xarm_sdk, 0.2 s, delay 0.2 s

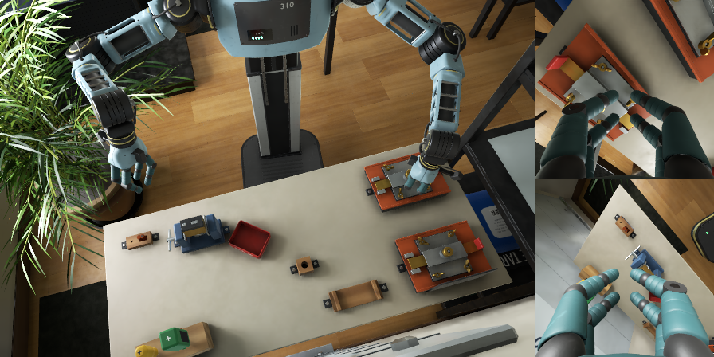R 492 -394 330, 31 -12 -94, -75 58 -32, 14, tips 19 -15 131, 19 15 131, -19 15 131, -19 -15 131. L 499 366 114, 0 0 -100, 83 -55 0, 15, tips 19 15 131, 19 -16 131, -19 -15 131, -19 16 131. Base. Camera 925 -53 1138, -44 -2 -90, 11 99 -7
right.set_servo_cartesian([492.0, -394.0, 329.6, -161.3, 4.8, -125.8])
right.set_gripper_position(105)
right.move_thumb(19.0, -14.9, 131.1)
right.move_index(18.6, 15.1, 131.3)
right.move_middle(-18.6, 15.0, 131.0)
right.move_ring(-18.6, -15.0, 131.0)
left.set_servo_cartesian([498.7, 365.8, 113.9, 179.8, -0.1, 56.5])
left.set_gripper_position(111)
left.move_thumb(18.5, 15.2, 130.9)
left.move_index(18.6, -15.6, 131.1)
left.move_middle(-18.6, -15.1, 131.2)
left.move_ring(-18.6, 15.6, 131.0)
base.move(0.0, 0.0, 0.0)

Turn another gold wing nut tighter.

right.set_servo_cartesian([491.8, -394.1, 329.7, -161.4, 4.9, -125.8])
right.set_gripper_position(107)
right.move_thumb(19.0, -14.7, 131.1)
right.move_index(18.6, 15.9, 130.9)
right.move_middle(-18.6, 14.9, 131.0)
right.move_ring(-18.6, -15.3, 130.7)
left.set_servo_cartesian([502.1, 337.7, 78.8, 179.8, 0.0, 76.6])
left.move_thumb(18.6, 14.8, 130.8)
left.move_index(18.6, -15.2, 131.2)
left.move_middle(-18.6, -15.1, 131.1)
left.move_ring(-18.6, 15.3, 130.7)
base.move(-0.2, -0.1, 0.0)
